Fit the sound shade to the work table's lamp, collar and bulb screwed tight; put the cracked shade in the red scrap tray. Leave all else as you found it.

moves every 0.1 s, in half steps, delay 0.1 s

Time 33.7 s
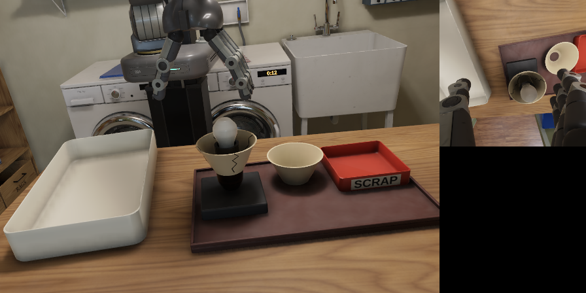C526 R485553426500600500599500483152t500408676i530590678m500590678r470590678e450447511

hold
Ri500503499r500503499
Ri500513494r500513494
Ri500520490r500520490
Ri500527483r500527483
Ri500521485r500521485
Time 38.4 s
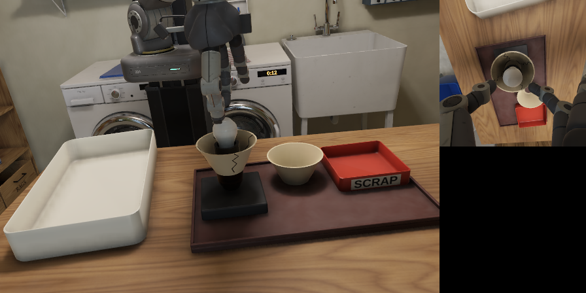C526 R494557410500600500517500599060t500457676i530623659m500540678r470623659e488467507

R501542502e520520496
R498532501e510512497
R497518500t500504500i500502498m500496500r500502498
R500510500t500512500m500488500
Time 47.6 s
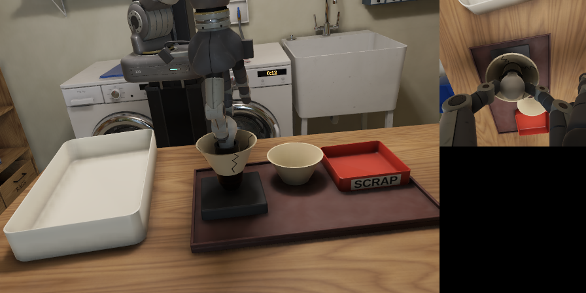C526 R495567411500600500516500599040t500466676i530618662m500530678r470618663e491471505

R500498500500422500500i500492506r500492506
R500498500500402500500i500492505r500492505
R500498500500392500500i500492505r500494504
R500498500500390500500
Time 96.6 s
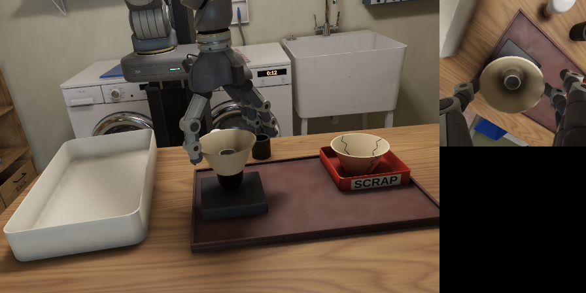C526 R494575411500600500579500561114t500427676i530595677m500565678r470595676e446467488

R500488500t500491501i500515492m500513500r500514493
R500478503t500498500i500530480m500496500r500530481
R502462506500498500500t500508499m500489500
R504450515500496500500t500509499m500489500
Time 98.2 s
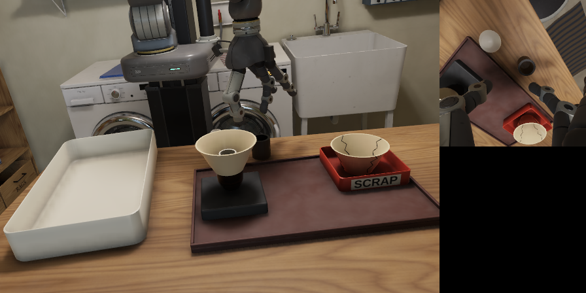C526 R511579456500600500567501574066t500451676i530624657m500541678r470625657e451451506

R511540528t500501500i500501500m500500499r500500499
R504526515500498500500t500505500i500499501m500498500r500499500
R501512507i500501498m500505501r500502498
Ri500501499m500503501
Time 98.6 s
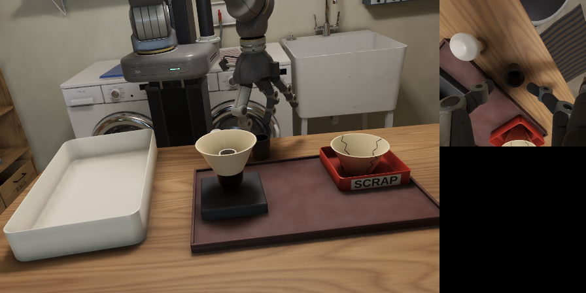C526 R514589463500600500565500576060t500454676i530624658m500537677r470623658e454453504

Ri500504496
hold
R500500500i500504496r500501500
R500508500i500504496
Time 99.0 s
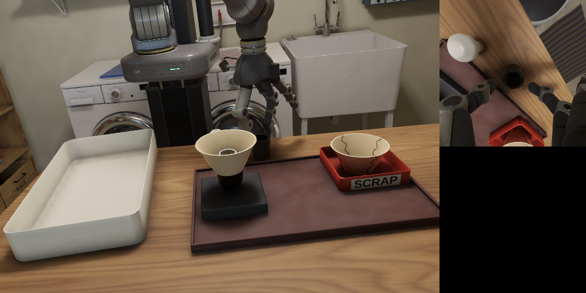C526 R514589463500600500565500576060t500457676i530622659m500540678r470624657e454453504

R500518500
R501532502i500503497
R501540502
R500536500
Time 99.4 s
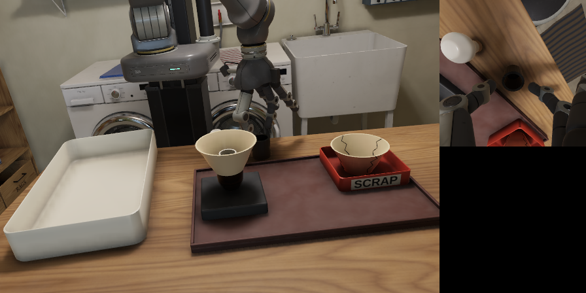C526 R514593463500600500565500576060t500457676i530622660m500540678r470625657e455455502

R500524500t500504500i500503497m500496500
R500512500t500512500m500488500
Rt500512500m500488500
Rt500512500m500494500
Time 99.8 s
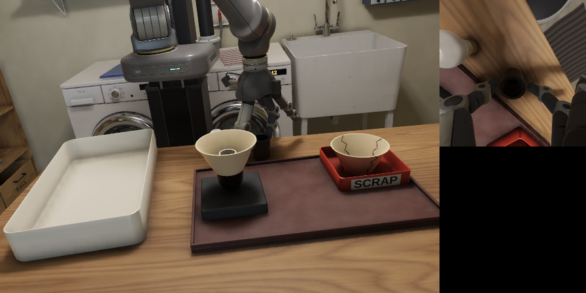C526 R514599463500600500565500576052t500460676i530621661m500536678r470625657e457458499

Rt500503499i500503497m500494498r500499501
Rt500507497i500500499m500484495r500496504
R500502500t500512495i500496503m500475491r500492507
R500500500t500514495i500494505r500491507
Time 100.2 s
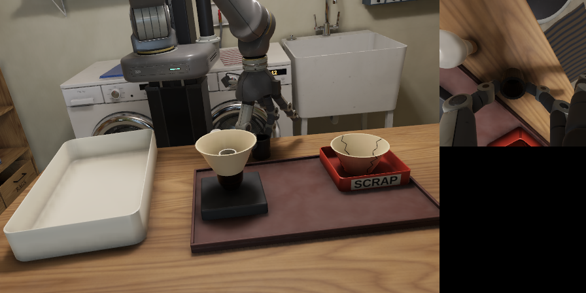C526 R514599463500600500565500576043t500465676i530619662m500532678r470624658e457458499

R500488500500498500500t500516496i500495504m500476493r500492507
R500474500500496500500t500516496i500497502r500492506
R497454500500492500500i500497502m500476493r500492505
R498434494500486500500r500492505
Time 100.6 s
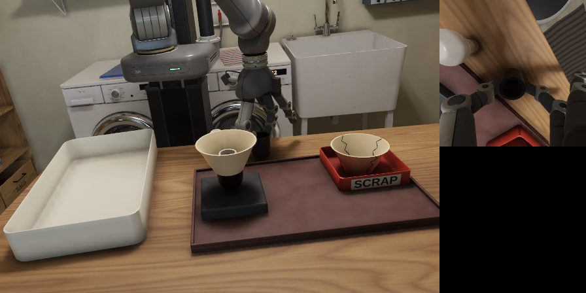C526 R514596463500600500564500577042t500466675i530611668m500531678r470613666e456456500

R492416481500478500500i500497502r500494504
R487408466500474500500r500493504
R479412447500472500500
R473418431503470500500r500497501
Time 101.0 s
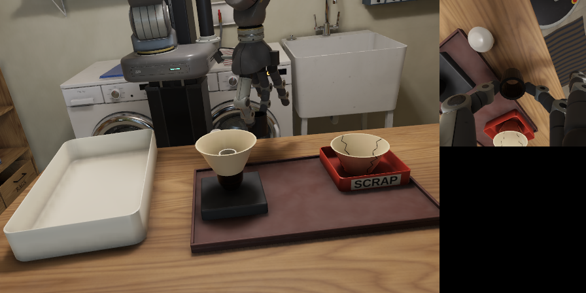C526 R512579459500600499552501586042t500466675i530608670m500531678r470604672e450450507

R471424420503470500500r500497501
R469432414500470500500r500497501
R466446408498470501500r500496502
R462460403500470500500r500496502
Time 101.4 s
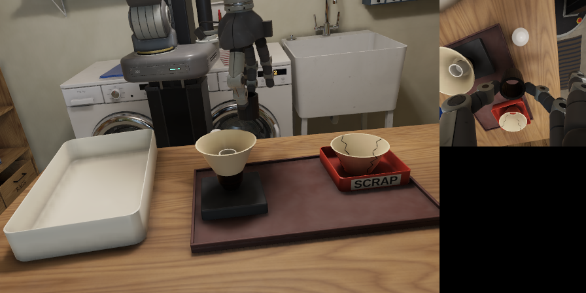C526 R506562443500600500531500595042t500466675i530607671m500531678r470599674e443450506

R461478399500470500500
R461492399498470501500
R467504415498474501500
R476510434498478501500
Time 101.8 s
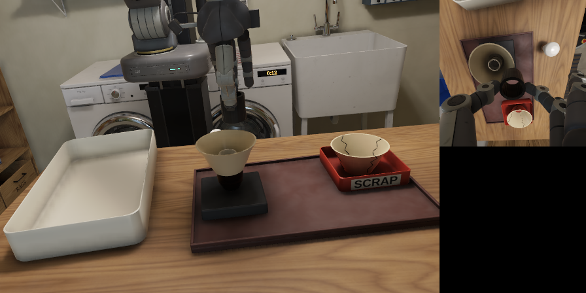C526 R498556421500600501508499600042t500466675i530607671m500531678r470595676e441458496

R486512459498484501500
R493512480497490500500
R496508493
hold
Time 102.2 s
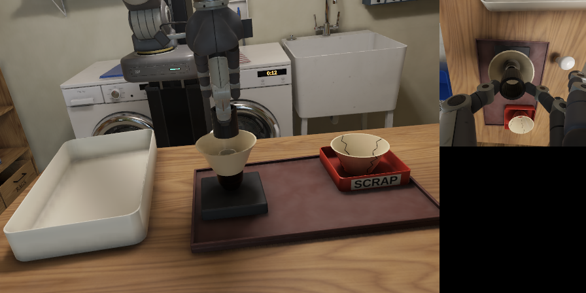C526 R495559411500600500495500600042t500466675i530607671m500531678r470595676e441465490

hold
hold
R501506502
R500512500
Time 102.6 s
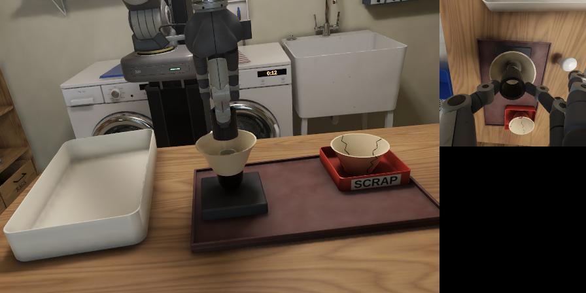C526 R494559410500600500495500600042t500466675i530607671m500531678r470595676e441464490

R500524500
R498534501
R500540503
R500540500
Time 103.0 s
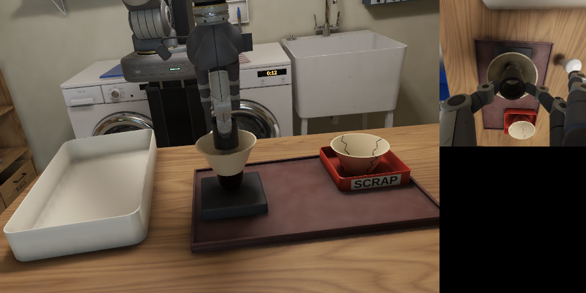C526 R494565411500600500495500600042t500466675i530607671m500531678r470595676e440466488

R500540500
R498538501
R498526501
R500514500
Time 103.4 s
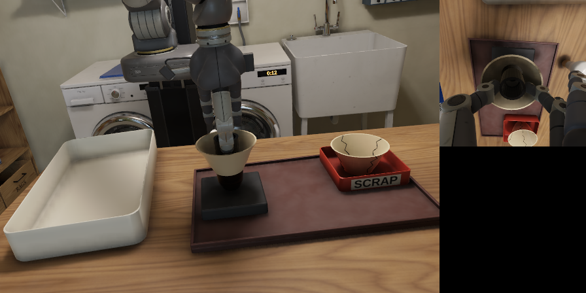C526 R494574411500600500495500600042t500466675i530607671m500531678r470595676e440469486

R500508500
hold
hold
R500502500500530500500e499504498
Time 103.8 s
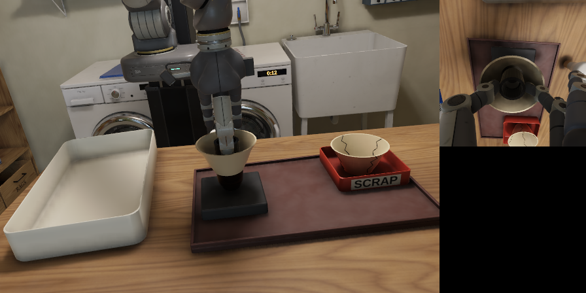C526 R494575411500600500495500600042t500465676i530607671m500531678r470595676e440470485

R500502500500562500500
R500502500500582500500
R501502502500596500500
R500502500500602500500
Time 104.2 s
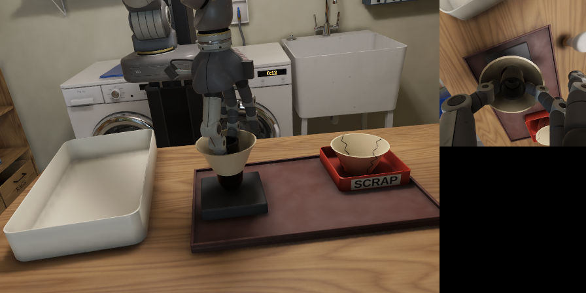C526 R494575411500600500542500591042t500465676i530607671m500531678r470595676e442469486

R500502500500602500500
R500502500500602500500
R500502500500604500500
R500502500500604500500
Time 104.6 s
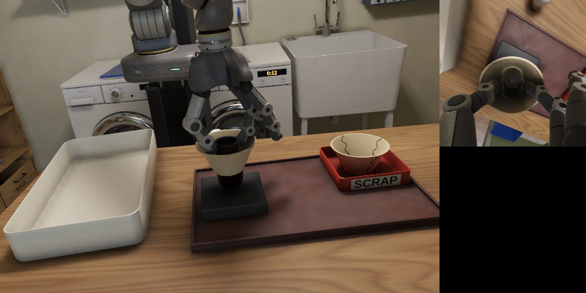C526 R495575411500600500594500535042t500465676i530607671m500531678r470595676e446467488

R500502500500604500500
R500502500500608500500
R500502500500608500500
R500502500500608500500
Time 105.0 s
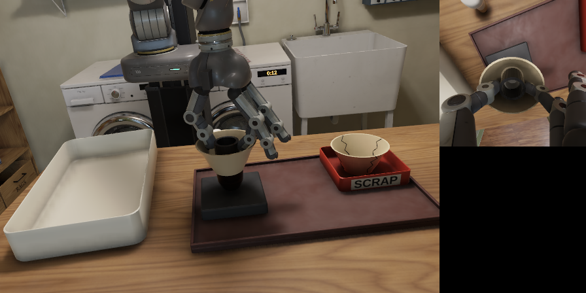C526 R495575410500600500590500457042t500466676i530607671m500531678r470595676e452466490

R500502500500608500500
R500502500500608500500
R498502501500606500500
R498502501500606500500
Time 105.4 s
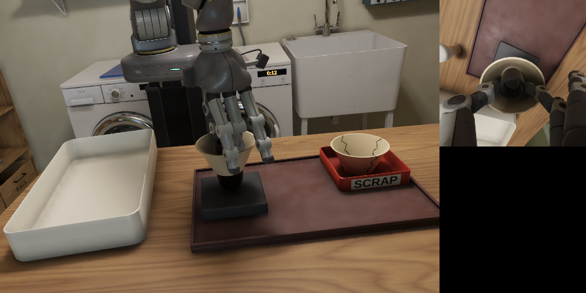C526 R495575410500600500531500405042t500466676i530607671m500531678r470595676e457465492

R498502501500608500500
R498502501500608500500
R498502501500608500500
R498502501500608500500
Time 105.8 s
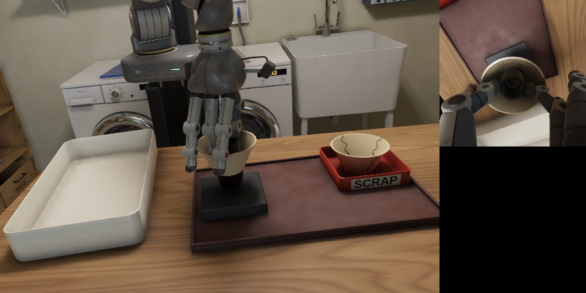C526 R494575410500600500452500412042t500466676i530607671m500531678r470595676e463465494

R498502501500606500500
R498502501500606500500
R498502501500608500500
R498502501500610500500
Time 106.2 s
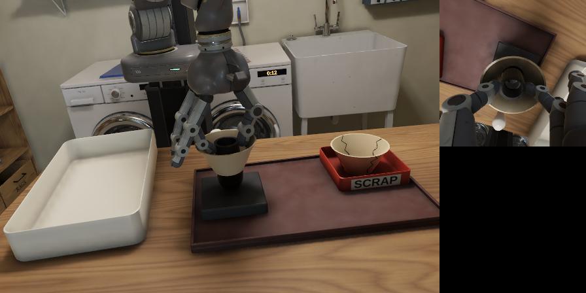C526 R494576410500600500403500475042t500466676i530607671m500531678r470595676e470465496

R498502501500612500500
R498502501500612500500
R500502503500612500500
R500502503500612500500
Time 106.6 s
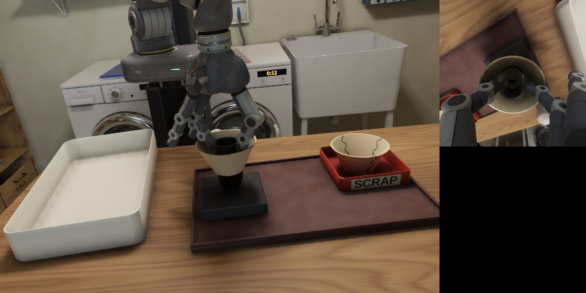C526 R494576410500600500417500556042t500466676i530607671m500531678r470595676e477467499

R500502503500614500500
R500502503500612500500
R500502503500604500500
R498502501500590500500t500514496m500478493e549524514
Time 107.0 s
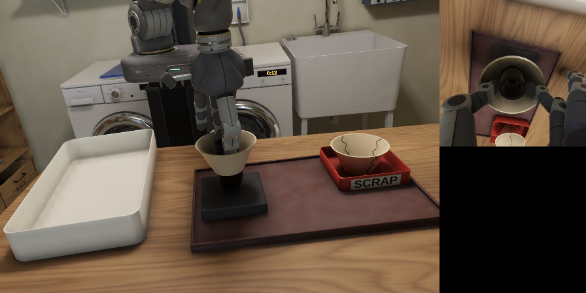C526 R494576411500600500488500599042t500465676i530607671m500531678r470595676e484469501

R498500501500562500500t500506499m500490498e549528514
R500500500498530501500t500499500m500500501
R500498500500510500500t500498500m500502500e515510505
Rt500497500m500503500
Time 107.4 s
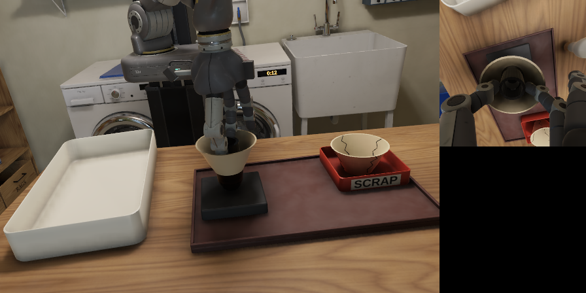C526 R494576411500600500526500596045t500464676i530607671m500532679r470595676e493474504

hold
R500500500500500500500
R498500501t500501500
R500500500500478500500t500501500i500503498m500502500r500505497e505504503
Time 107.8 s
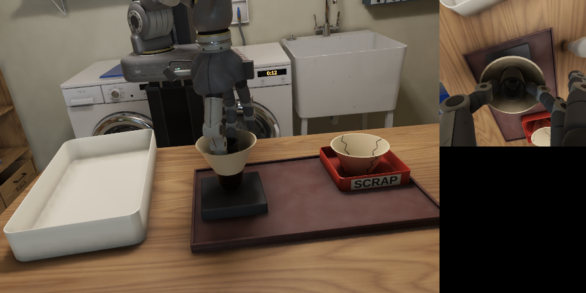C526 R494576411500600500527500596049t500462676i530607671m500534678r470595676e494475504

R500500500500450500500
R500500500500422500500i500506496r500510495
R499498498500400500500
R499498498500390500500
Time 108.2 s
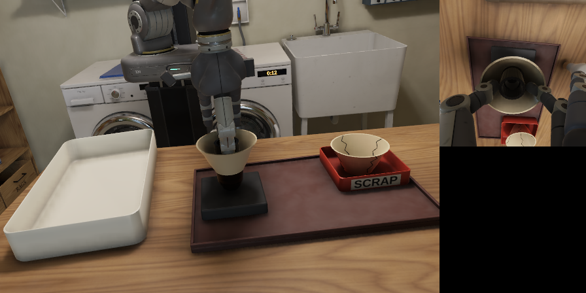C526 R494576411500600500482500598050t500462676i530612668m500535678r470603672e492473504

R500500500500388500500
R500500500500388500500i500506495r500510494
R500498500500390500500r500511493
R500498500499390498500r500508494
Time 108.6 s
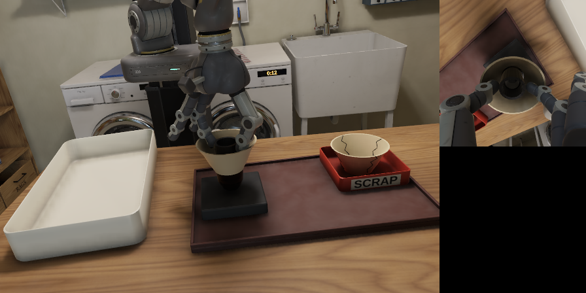C526 R494576411499600500414499551050t500463676i530614666m500536678r470612668e484469501

R500500500500388500500i500505496r500505496
R500500500500388500500t500499500i500509493
R500500500502390499500i500509492r500508493
R498500501502390499500i500505495r500509492
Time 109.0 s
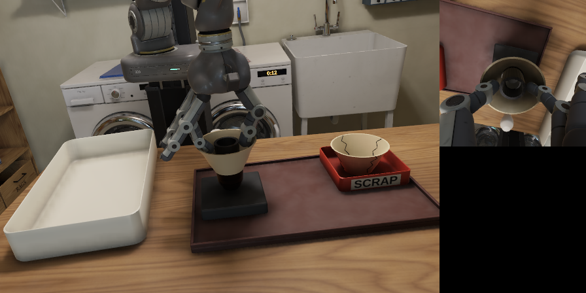C526 R494576410500600500405500469050t500462676i530620661m500536678r470616664e476466499

R500498500500388500500i500503497r500508493
R500498500500390500500r500505496
R500500500500394500500r500505496
R500500500500396500500
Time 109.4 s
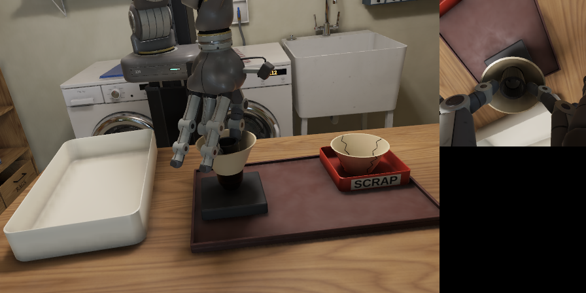C526 R494575410500600500461500408050t500462676i530624657m500536678r470622659e469465497

R498500501500394500500
R498500501500394500500
R500500500501394502500r500502498
R500500500501394502500
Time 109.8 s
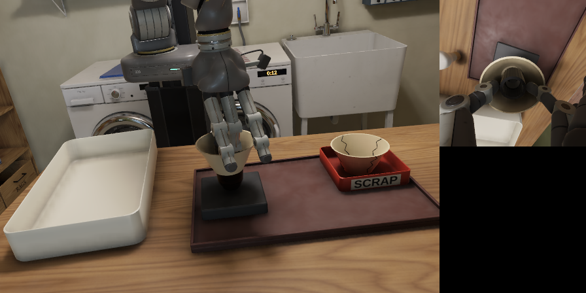C526 R494575411500600499540499408050t500462676i530624657m500536678r470623659e462464494

R500500500500394500500e479502491
R498500501502394499500
R500498500500396500500r500503497
R499500498500396500500
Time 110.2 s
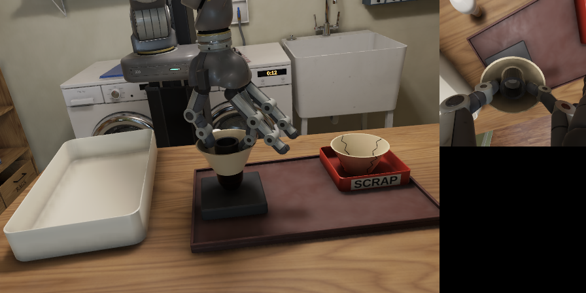C526 R494575411500600500594500466050t500462676i530624657m500536678r470623659e457465492

R500500500500394500500
R500500500500394500500
R500498500500394500500
R500498500500394500500
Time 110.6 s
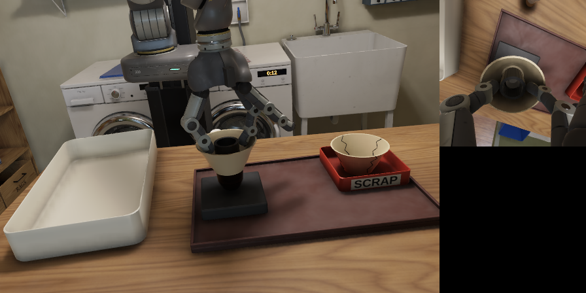C526 R494575411500600500589500545050t500462676i530624657m500536678r470623659e451466490

R500500500500396500500
R500502500500400500500
R500500500500406500500
R500498500500416500500t500502500m500497500r500502498
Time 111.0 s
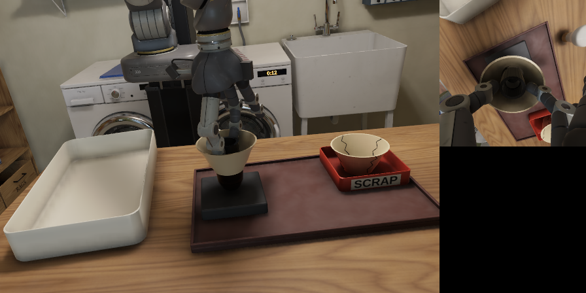C526 R494575411500600500531500595050t500462676i530624657m500536678r470622659e446467488

R500500500500442500500t500510500m500495500
R500500500500472500500t500510500m500495500
Rt500501500m500499500
R500500503500498500500t500503498i500499501m500490497r500502498
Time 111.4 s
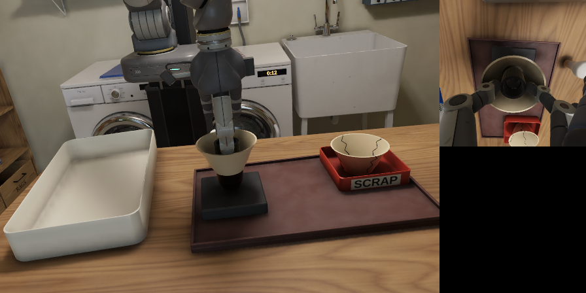C526 R494575410500600500495500600044t500466676i530624657m500534679r470621660e443469486

Rt500509497i500494505m500481495r500498501
Rt500516495i500493506m500475492r500495504
R499500498500504500500i500492506r500493505
R499500498500524500500t500517495i500492506r500495504
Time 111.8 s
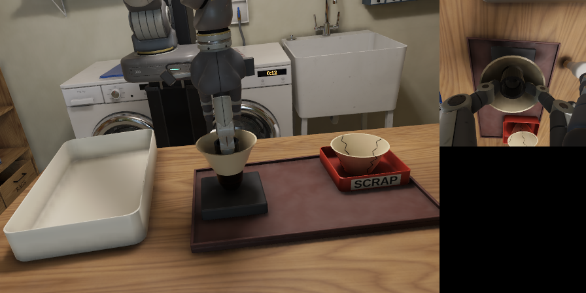C526 R494575411500600500495500600042t500466676i530619662m500531678r470614666e443468487

R500498500500552500500i500492506r500497502
R500500500500578500500t500516496i500492505r500499500
R500500500500594500500i500492505r500499501
R500498500500600500500i500492505r500496502
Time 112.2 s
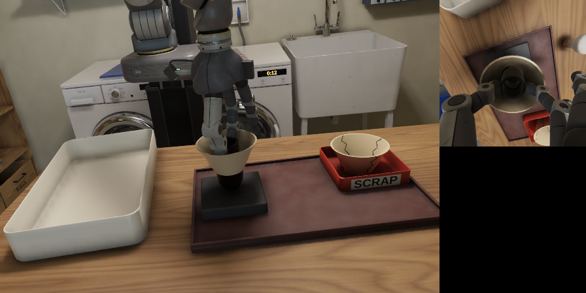C526 R494575411500600500539500592042t500466675i530608669m500531678r470608670e446468487

R500500500500600500500i500492505r500495503
R500500500500602500500i500492504
R498500501500604500500r500496502
R498500501500606500500i500496502
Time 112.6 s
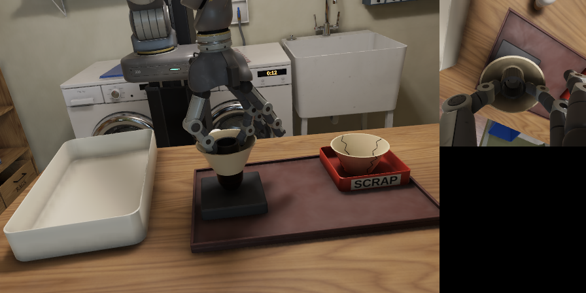C526 R494575410500600500593500538042t500466675i530599675m500531678r470604672e450466489

R500500500500606500500i500497501r500497502
R500500500500606500500i500497501m500476493r500496502
R500500500500606500500
R498500501500606500500r500499500
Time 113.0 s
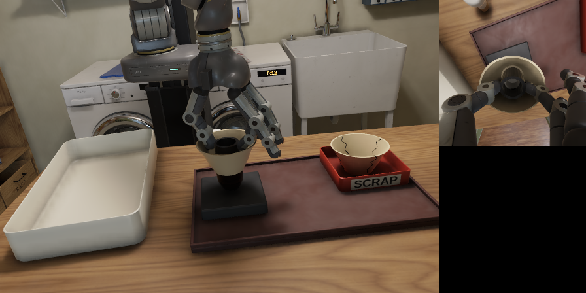C526 R494575410500600500591500459042t500466676i530595676m500531678r470599675e456465492

R500500500500606500500r500499500
R500500500500608500500
R500500500500608500500m500476492r500497501
R500500500500606500500
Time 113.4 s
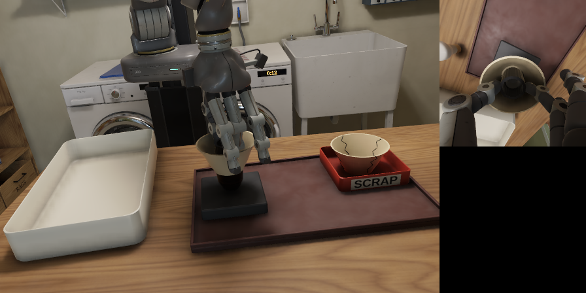C526 R494575410500600500532500405042t500466676i530594676m500531678r470597675e462464494

R500500500500606500500
R500500500500606500500
R500500500500606500500
R500500500500606500500
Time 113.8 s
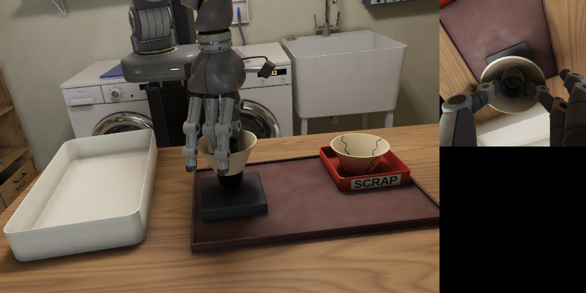C526 R494576410500600500453500412042t500466676i530594676m500531678r470595676e468465496

R500500500500608500500
R500500500500610500500
R500500500500610500500
R500500500500610500500
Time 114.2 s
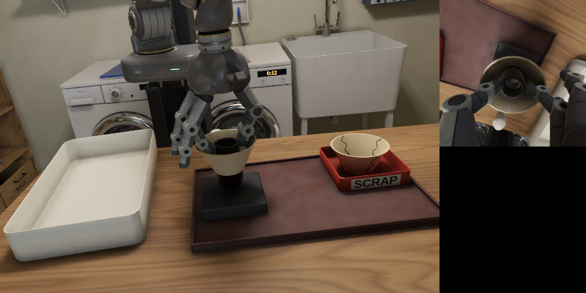C526 R494576410500600500403500475042t500466676i530594676m500531678r470595676e475466498

R500500500500612500500
R498500501500612500500
R498500501498610501500
R500500500498612501500
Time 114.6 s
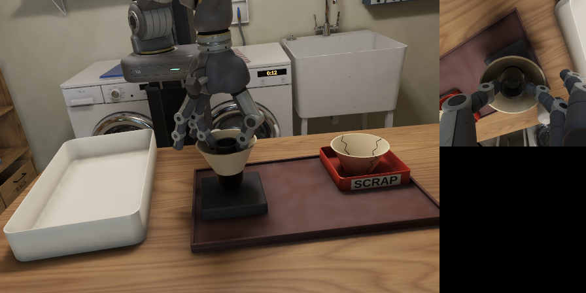C526 R494576411500600500418500557042t500466676i530594676m500531678r470595676e482468501

R500500500500612500500
R498500501500610500500
R498500501500602500500
R498500501500590500500t500514496m500478493r500499500e537526510
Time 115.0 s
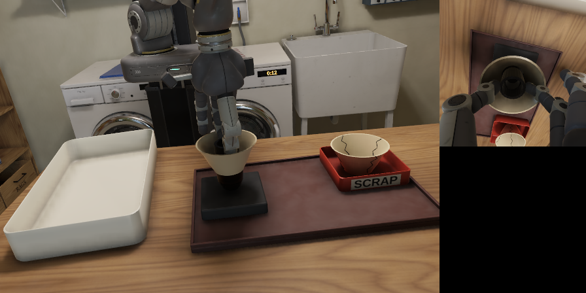C526 R494576410500600500488500599042t500466676i530594676m500531678r470595676e490472503

R498498501500562500500t500507499m500490498e537528510
R498498501500530500500t500499500m500501500r500501500
R498498501500510500500t500498500m500502500r500501500e514510504
Rt500497500m500503500e507506502
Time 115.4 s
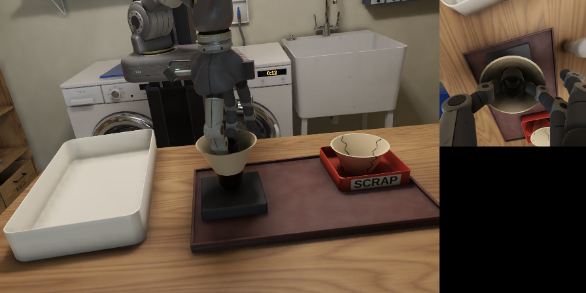C526 R494576411500600500527500596045t500464676i530594676m500533678r470595676e497477505

hold
hold
R499500498500470500500
R500500500500438500500i500514493m500501500r500513493
